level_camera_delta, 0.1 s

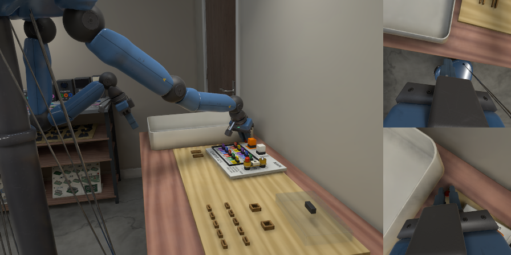R 237 468 1369, 31 85 43, 82 0 -58, 15. L -268 366 1313, 40 91 7, 18 0 -98, 0. Base. Camera 497, -1 28 96, 100 4 0

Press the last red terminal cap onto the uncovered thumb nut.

R500496497500500500485 L500500500500500500501 B500500500
